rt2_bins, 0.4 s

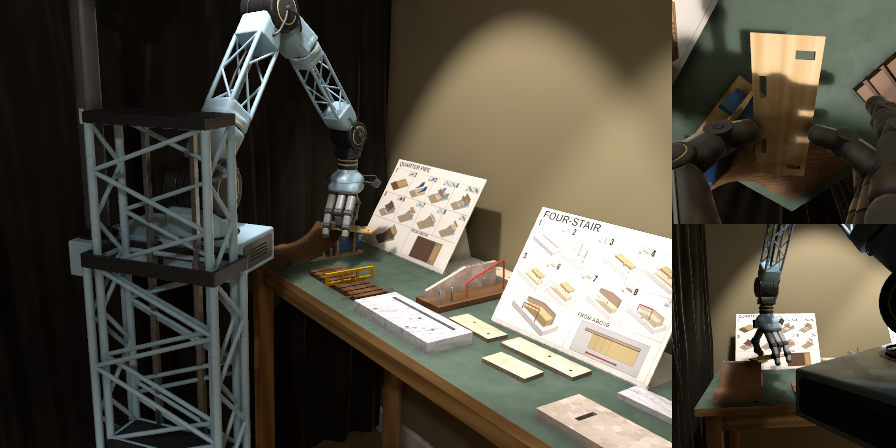R 672 -108 955, -1 1 -100, -100 -5 1, 50, tips 0 -38 162, 30 95 176, 0 35 162, -30 96 176. Camera -1328 -897 1505, 90 37 -25, 38 -92 1

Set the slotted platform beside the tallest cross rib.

0 147 159 128 127 126 72 197 128 128 128 128 128 128 128 128 128 128 128 128
